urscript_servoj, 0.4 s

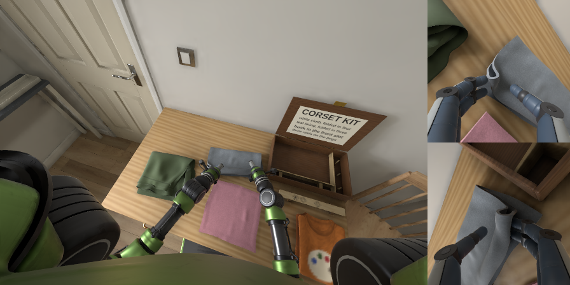R joints -8 -27 113 47 -19 113, 462 -152 842, 59 2 -81, -68 -53 -51, 38, tips 0 -28 146, 12 27 147, -12 27 147. L joints -30 -25 114 5 -22 143, 435 62 841, 59 3 -81, 51 -79 34, 37, tips 0 28 145, 12 -27 147, -12 -26 147. Torso joints 658. Base. Head 8 58. Camera 99 10 1649, 53 7 -85, 14 -99 0
servoj([-0.1356, -0.4687, 1.9660, 0.8123, -0.3241, 1.9661]) # right
rq_move(179) # right
set_thumb([0.000, -0.028, 0.146]) # right
set_index([0.012, 0.027, 0.147]) # right
set_middle([-0.012, 0.027, 0.147]) # right
servoj([-0.5255, -0.4371, 1.9824, 0.0864, -0.3874, 2.4955]) # left
rq_move(180) # left
set_thumb([0.000, 0.028, 0.145]) # left
set_index([0.012, -0.027, 0.147]) # left
set_middle([-0.012, -0.026, 0.147]) # left
set_torso([0.658])
set_base([0.000, 0.000, 0.0000])
set_head([0.1409, 1.0113])

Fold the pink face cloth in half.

servoj([-0.1190, -0.5032, 2.0016, 0.8018, -0.3648, 1.9748]) # right
rq_move(181) # right
set_thumb([0.000, -0.027, 0.145]) # right
set_index([0.012, 0.026, 0.147]) # right
set_middle([-0.012, 0.026, 0.147]) # right
servoj([-0.5282, -0.4659, 2.0148, 0.1237, -0.4206, 2.4661]) # left
rq_move(182) # left
set_thumb([0.000, 0.027, 0.145]) # left
set_index([0.012, -0.026, 0.147]) # left
set_head([0.1385, 1.0113])
